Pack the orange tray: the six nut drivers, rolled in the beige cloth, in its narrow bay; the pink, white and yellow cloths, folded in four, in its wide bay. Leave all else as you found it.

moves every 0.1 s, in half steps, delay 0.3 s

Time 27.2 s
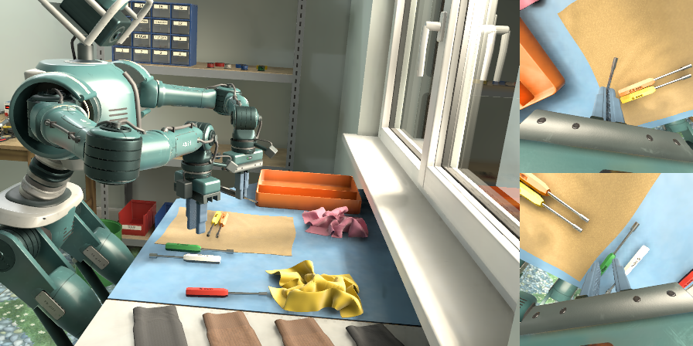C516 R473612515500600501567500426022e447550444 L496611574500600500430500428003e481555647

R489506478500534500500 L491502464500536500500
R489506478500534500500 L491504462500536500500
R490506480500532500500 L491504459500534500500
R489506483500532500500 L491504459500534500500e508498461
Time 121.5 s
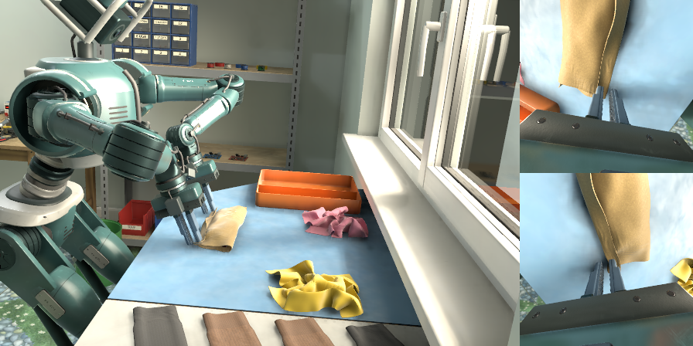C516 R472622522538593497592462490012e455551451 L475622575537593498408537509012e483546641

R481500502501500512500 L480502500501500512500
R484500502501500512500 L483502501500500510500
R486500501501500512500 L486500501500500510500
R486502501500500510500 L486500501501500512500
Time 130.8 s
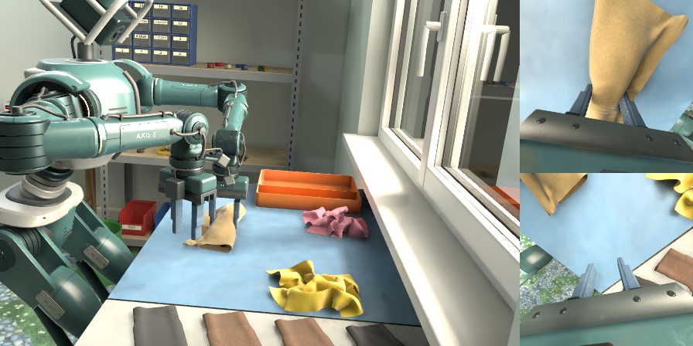C516 R473601482500600500583500444039e418544430 L487623550500600500400500508047e486549622

L500502500500500500496
hold
L500500500500500500496
L500500500
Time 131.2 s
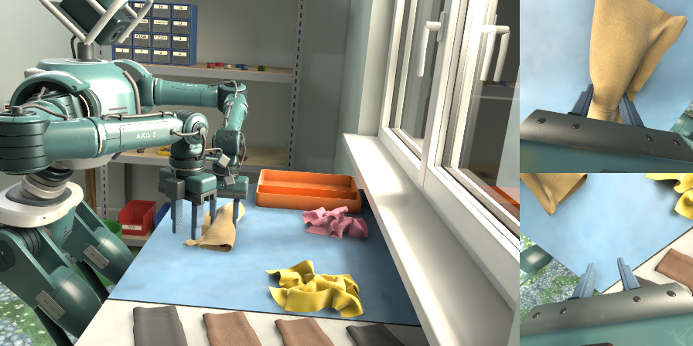C516 R473601482500600500583500444039e418544430 L487623550500600500400500508040e486549622

L500500500499500498496
hold
L500502500500500500496
hold
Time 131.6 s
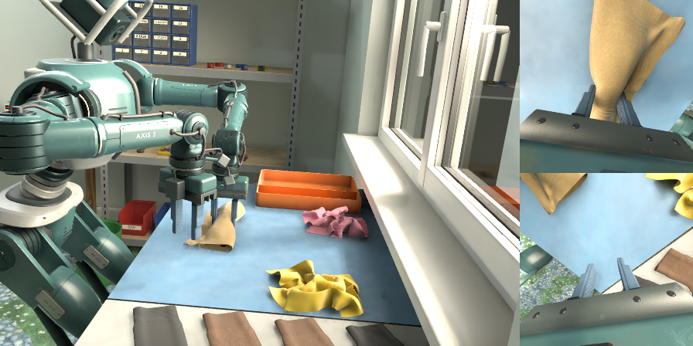C516 R473601482500600500583500444039e418544430 L487623550500600500400500508035e486549622

hold
hold
L500502500500500500496
L501498502
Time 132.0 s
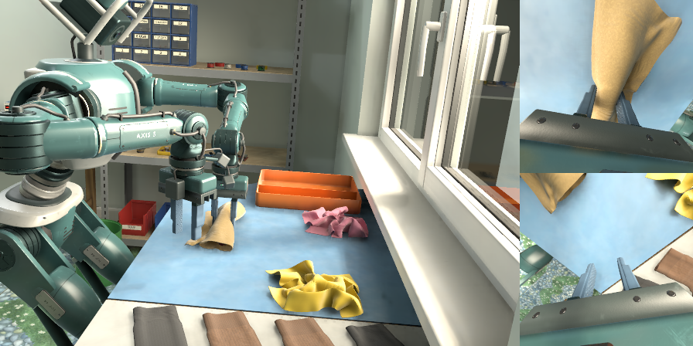C516 R473601482500600500583500444039e418544430 L487622550500600500400500508034e486549623

L501492502500498500505
L501484502
L501480502500498500505e500482503
L503476500500498500500
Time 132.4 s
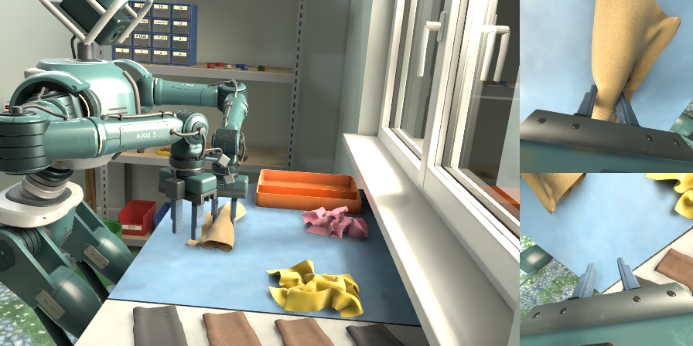C516 R473601482500600500583500444039e418544430 L487622550500600500400500508033e486549623

L503472500500498500505
L501472502500498500500
L501472502500498500496
L501472502500498500500
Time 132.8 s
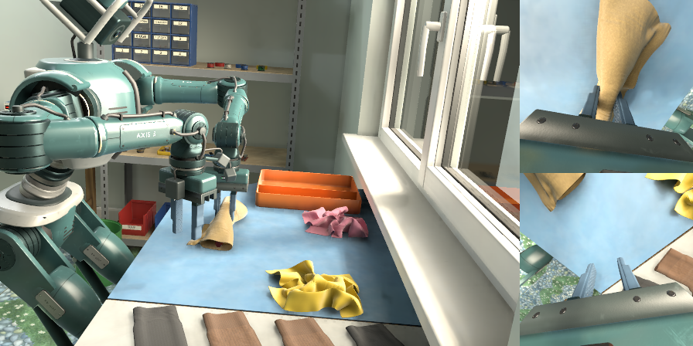C516 R473601482500600500583500444039e418544430 L488617550500600500400500506021e486546623

L501472502500498500496
L500474500500498500500
L501476502500498500496
L501478502
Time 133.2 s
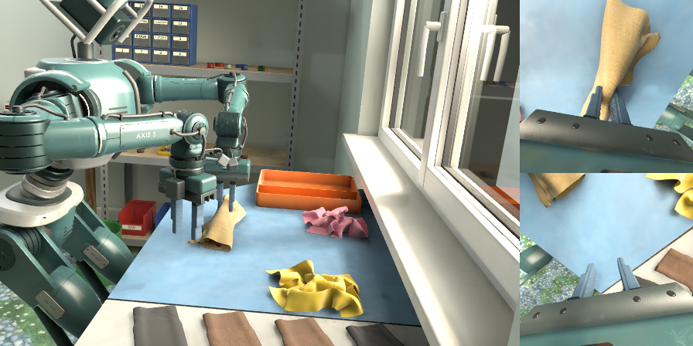C516 R473601482500600500583500444039e418544430 L488611551500600500400500505013e485543624

L500482500500498500497
L500490500
hold
hold
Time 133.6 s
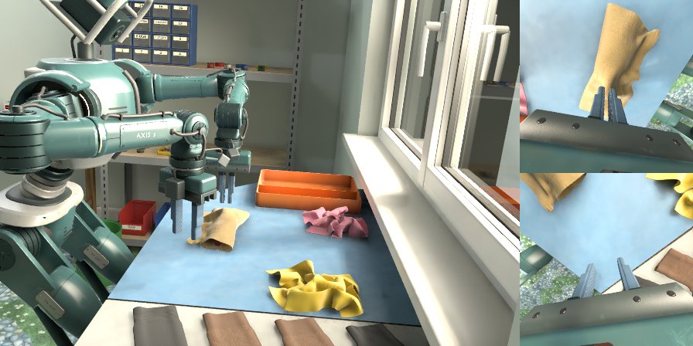C516 R473601482500600500583500444039e418544430 L488606551500600500400500503008e485541625

L500500500
hold
hold
hold
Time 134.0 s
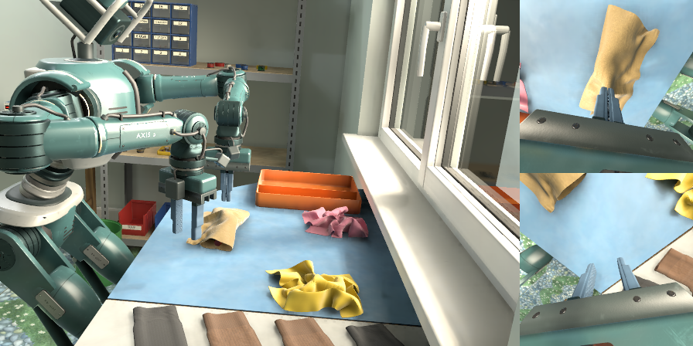C516 R473601482500600500583500444039e418544430 L488605551500600500400500503000e485540625

hold
L499504498500502500526
L498510497500502500540
L498512497500502500540
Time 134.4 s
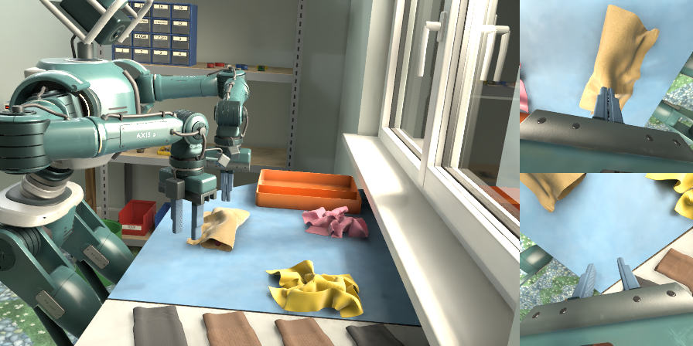C516 R473601482500600500583500444039e418544430 L488605551500600500400500503000e485540625

L498512497500504500540
L498514497500504500540
L498514497500502500540
L499512498500502500540
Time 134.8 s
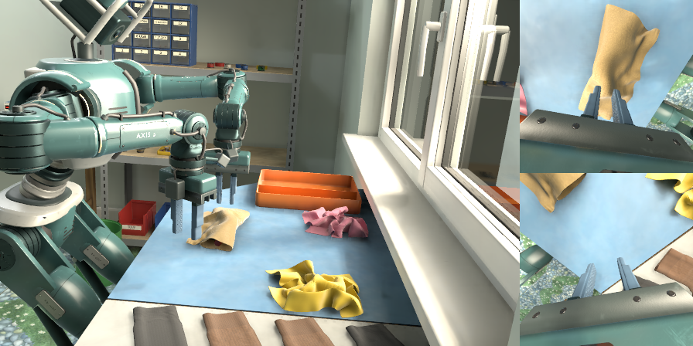C516 R473601482500600500583500444039e418544430 L488607550500600500400500504025e485541624

L499512498500502500540
L499514498500502500540
L499516498500502500535
L499516498
